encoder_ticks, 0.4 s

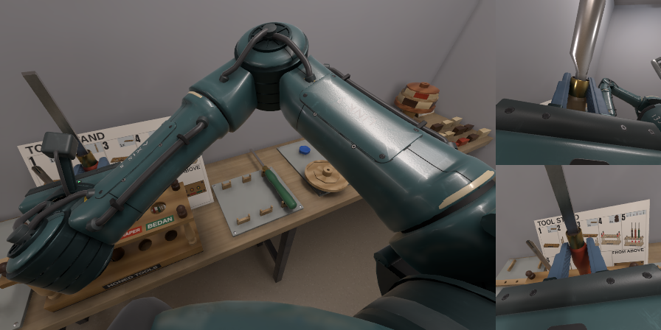R joints 105 -5 -107 111 28 -100 115, 463 102 277, 97 8 -25, 9 -100 1, 27. L joints 25 39 46 118 124 -76 -18, 336 342 506, 46 -83 32, -87 -48 1, 26. Torso joints 390. Base. Head -25 42. Camera 106 -35 525, 67 -31 -67, -42 -91 0
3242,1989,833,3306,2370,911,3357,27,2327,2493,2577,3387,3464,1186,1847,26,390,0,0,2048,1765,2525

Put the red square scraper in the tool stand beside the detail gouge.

3215,1979,808,3298,2344,909,3373,23,2328,2494,2575,3387,3464,1188,1847,0,390,0,0,2048,1765,2525
